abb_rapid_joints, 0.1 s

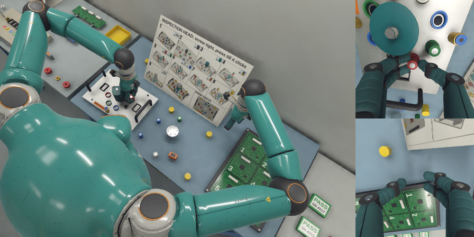R joints 74 65 -61 100 88 -91 59, 470 -255 99, 0 0 -100, 99 -15 0, 30, tips 0 -24 145, 12 23 147, -12 23 147. L joints 86 63 -87 124 -92 74 85, 342 172 43, -6 1 -100, 99 12 -6, 12, tips 0 14 144, 12 -15 146, -12 -15 146. Torso joints 486. Base. Camera 36 -278 897, 36 24 -90, 59 -81 2
T_ROB_R: MoveAbsJ [74.0,64.7,-60.6,99.8,87.6,-90.9,58.8], vmax, fine, tool0;
T_ROB_R: g_MoveTo 29.7;
T_ROB_R: Set_thumb [0.0,-23.8,145.2];
T_ROB_R: Set_index [11.5,23.1,146.8];
T_ROB_R: Set_middle [-11.5,22.8,146.6];
T_ROB_L: MoveAbsJ [86.5,63.4,-87.2,123.9,-92.1,74.3,85.2], vmax, fine, tool0;
T_ROB_L: g_MoveTo 12.0;
T_ROB_L: Set_thumb [0.0,14.1,144.2];
T_ROB_L: Set_index [11.5,-15.4,145.7];
T_ROB_L: Set_middle [-11.5,-14.7,145.6];
Set_torso [485.8];
Set_base [0.0,0.0,0.0];

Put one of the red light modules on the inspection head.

T_ROB_R: MoveAbsJ [73.9,64.7,-60.7,99.7,87.6,-90.9,58.8], vmax, fine, tool0;
T_ROB_R: g_MoveTo 29.5;
T_ROB_R: Set_thumb [0.0,-23.2,145.1];
T_ROB_R: Set_index [11.5,23.0,146.9];
T_ROB_R: Set_middle [-11.5,23.2,146.2];
T_ROB_L: MoveAbsJ [87.4,63.8,-86.5,124.3,-90.7,75.2,84.4], vmax, fine, tool0;
T_ROB_L: g_MoveTo 20.8;
T_ROB_L: Set_thumb [0.0,19.6,144.7];
T_ROB_L: Set_index [11.5,-20.9,146.1];
T_ROB_L: Set_middle [-11.5,-20.1,146.1];
